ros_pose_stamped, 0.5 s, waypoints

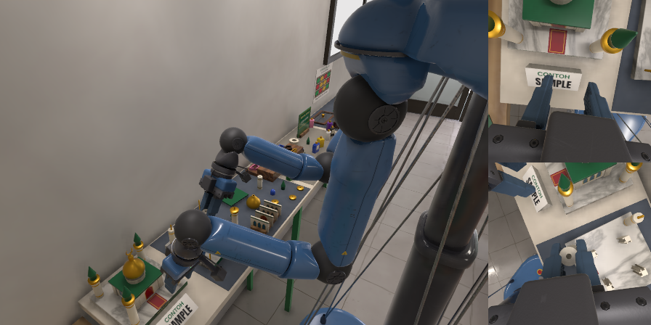R 443 238 197, 11 47 -87, 97 -23 0, 19. L 406 401 122, 34 -2 -94, -6 -100 0, 43. Base. Camera -12 735 754, 48 -72 -50, -84 -55 -1
right_pose: {position: {x: 0.4430, y: 0.2383, z: 0.1968}, orientation: {x: -0.758, y: -0.602, z: -0.196, w: 0.157}}
right_gripper: {position: 0.0187}
left_pose: {position: {x: 0.4062, y: 0.4009, z: 0.1225}, orientation: {x: 0.984, y: -0.030, z: 0.173, w: 0.003}}
left_gripper: {position: 0.0428}
base: {forward: 0.0000, left: 0.0000, turn_left: 0.000}

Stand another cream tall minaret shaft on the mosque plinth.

right_pose: {position: {x: 0.4427, y: 0.2376, z: 0.1533}, orientation: {x: -0.758, y: -0.602, z: -0.197, w: 0.157}}
right_gripper: {position: 0.0003}
left_pose: {position: {x: 0.4062, y: 0.4007, z: 0.1225}, orientation: {x: 0.984, y: -0.030, z: 0.173, w: 0.003}}
base: {forward: 0.0001, left: 0.0000, turn_left: 0.000}
